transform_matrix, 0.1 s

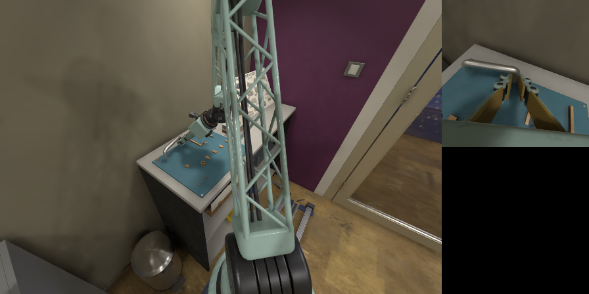R 663 -337 40, 69 18 -70, 26 -96 0, 18. Head -53 39. Camera 31 142 618, 46 -62 -63, -80 -60 0
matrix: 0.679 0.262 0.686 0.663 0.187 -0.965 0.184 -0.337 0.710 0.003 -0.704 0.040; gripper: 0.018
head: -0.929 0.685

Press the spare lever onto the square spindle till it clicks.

matrix: 0.654 0.271 0.706 0.662 0.192 -0.962 0.192 -0.337 0.732 0.010 -0.682 0.035; gripper: 0.008
head: -0.928 0.683
